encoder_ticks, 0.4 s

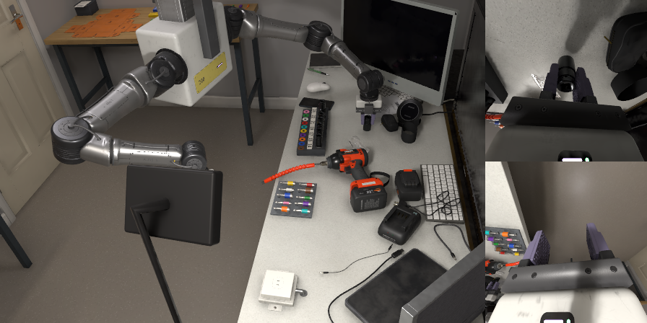R joints 35 94 -56 130 79 -71 96, 310 -441 169, 0 0 -100, -84 -55 0, 64. L joints 65 41 -82 76 74 -77 -36, 591 296 63, 0 0 -100, 95 32 0, 27. Torso joints 411. Base. Camera 993 -1182 1091, -45 64 -62, 86 49 -12
2441,3123,1411,3530,2945,1236,3138,64,2792,2514,1111,2913,2889,1170,1639,27,411,0,0,2048

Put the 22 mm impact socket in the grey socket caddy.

2441,3123,1411,3531,2945,1237,3138,64,2803,2615,1130,3123,2893,1111,1740,12,411,0,0,2048
